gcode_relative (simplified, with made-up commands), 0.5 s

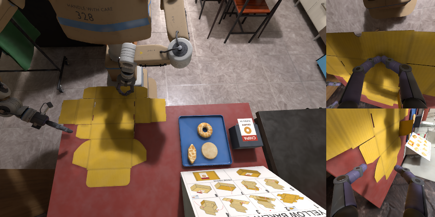R 520 -196 64, 31 77 -56, 21 52 83, 66, tips 0 -41 146, 0 41 147. L 305 48 21, 20 -25 -95, 6 97 -25, 0, tips 0 8 146, 0 -5 147. Base. Camera 713 211 800, -37 6 -93, 5 100 5

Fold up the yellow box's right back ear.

T1 G91 G1 X0.1 Y25.0 Z-11.8 A-0.3 B-0.3 C-0.4 S65.8
T2 G91 G1 X-0.2 Y-0.9 Z-14.6
T2 M100 (thumb) 0.0 1.1 0.2
